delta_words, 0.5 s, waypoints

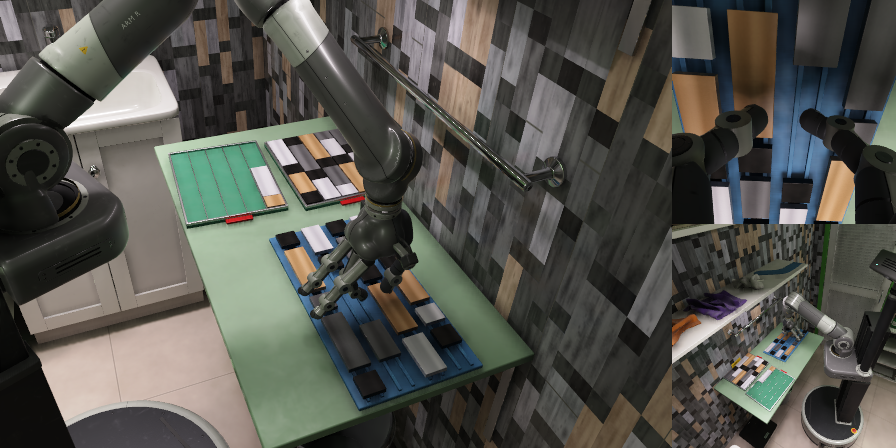R 95 754 781, 0 100 0, -91 0 -41, 27, tips 0 -26 176, 30 124 157, 0 24 178, -30 123 158. Base. Camera 818, 2 62 79, 100 -3 0

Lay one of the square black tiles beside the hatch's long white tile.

R right 124 up 1 near 73 tipaway 0 close 1t500501500i500500500m500499500r500502499 B500500500
